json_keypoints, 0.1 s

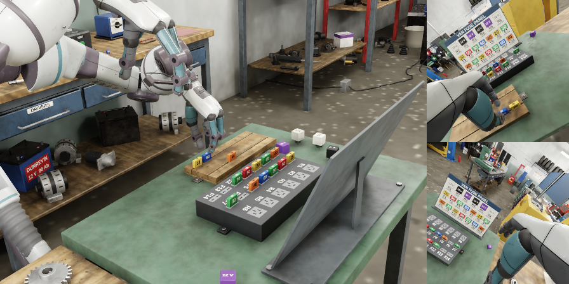R 651 70 366, 0 0 -100, 100 0 0, 119, tips 21 -14 152, 30 130 154, 6 130 155. L 515 387 67, 1 0 -100, -100 4 -1, 7, tips 21 -38 153, 23 -78 155, 9 -54 93. Base. Camera 1252 -545 620, -55 72 -42, 81 59 -5
{"right": {"points": [651.4, 69.7, 485.5, 581.7, 69.7, 365.6, 720.7, 69.8, 365.4], "thumb": [21.3, -13.6, 151.9], "index": [29.9, 129.6, 153.6], "middle": [5.7, 130.3, 154.5]}, "left": {"points": [513.8, 387.5, 186.9, 501.1, 387.7, 66.8, 528.3, 386.6, 67.0], "thumb": [20.9, -38.2, 152.9], "index": [23.4, -77.9, 154.7], "middle": [8.7, -53.9, 92.7]}, "base": [0.0, 0.0, 0.000]}

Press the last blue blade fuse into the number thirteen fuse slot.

{"right": {"points": [652.7, 69.5, 484.8, 582.9, 69.4, 364.9, 721.9, 69.5, 364.6]}, "left": {"points": [514.9, 386.6, 172.0, 501.7, 387.4, 52.0, 528.8, 386.3, 52.1], "thumb": [21.1, -38.8, 153.0], "index": [23.0, -77.8, 154.7], "middle": [8.6, -53.6, 93.0]}}
